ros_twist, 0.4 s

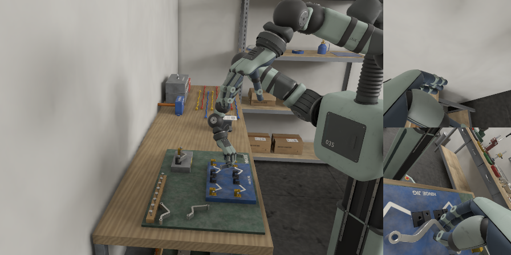R 278 -414 949, 0 0 -100, -11 99 0, 3, tips 13 32 105, 20 48 105, 6 47 105, -8 36 47. L 567 58 1415, 0 0 -100, -100 0 0, 81, tips 13 10 103, 18 -89 104, 3 -89 105, -11 -90 102. Base. Camera 951 604 1613, -40 -84 -38, -90 43 2

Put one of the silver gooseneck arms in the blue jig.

right_twist: {linear: {x: -0.141, y: 0.023, z: -0.007}, angular: {x: 0.01, y: 0.00, z: 0.70}}
right_gripper: {position: 0.000}
right_thumb: {thumb_x: 0.000, thumb_y: 0.000, thumb_z: 0.000}
right_index: {index_x: 0.000, index_y: 0.000, index_z: 0.000}
right_middle: {middle_x: 0.000, middle_y: 0.000, middle_z: 0.000}
right_ring: {ring_x: 0.000, ring_y: 0.000, ring_z: 0.000}
left_twist: {linear: {x: 0.000, y: 0.000, z: 0.000}, angular: {x: 0.00, y: 0.00, z: 0.00}}
left_gripper: {position: 0.081}
left_thumb: {thumb_x: 0.000, thumb_y: 0.000, thumb_z: 0.000}
left_index: {index_x: 0.000, index_y: 0.000, index_z: 0.000}
left_middle: {middle_x: 0.000, middle_y: 0.000, middle_z: 0.000}
left_ring: {ring_x: 0.000, ring_y: 0.000, ring_z: 0.000}
cmd_vel: {linear: {x: 0.000, y: 0.000}, angular: {z: 0.000}}
